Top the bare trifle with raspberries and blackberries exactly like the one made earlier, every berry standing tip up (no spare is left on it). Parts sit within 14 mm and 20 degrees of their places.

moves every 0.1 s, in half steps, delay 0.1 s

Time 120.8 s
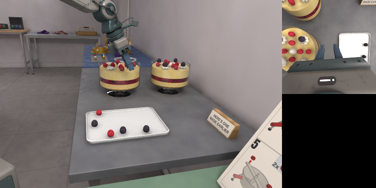C522 R490552443540591514533500406030e401473385

R495546386498506502500
R495550390498506504500
R497552388498506504500
R497552390
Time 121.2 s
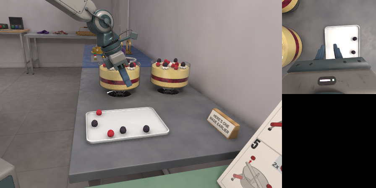C522 R490562421539591512530500405030e399469375

R495552392500506502500
R496554396
R496554402498504502500
R496546418
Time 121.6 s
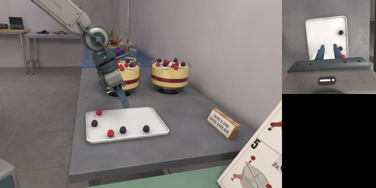C522 R489573399538592511527501404030e400467368

R496536436498502502500
R498520464500502500500
R501508486
hold
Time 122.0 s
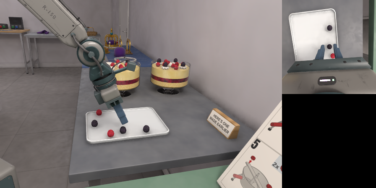C522 R488579388538592510525500403030e403467364

hold
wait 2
R498500502
hold
hold
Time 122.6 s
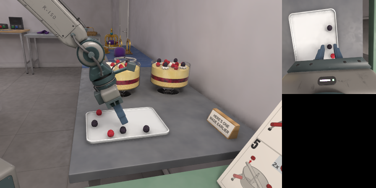C522 R488579388538592510525500403030e403467364

hold
R502520500
R504540500
R504548498
R502538498
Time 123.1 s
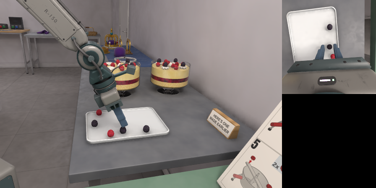C522 R488583389538592510525500403030e405468366

R498524498
R500514500
R500506500
hold
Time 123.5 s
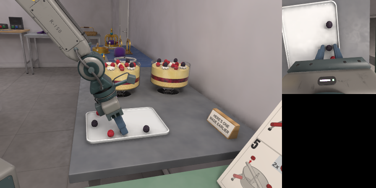C522 R489588388538592510526500403030e409469367

hold
R500500502500500500493
hold
hold
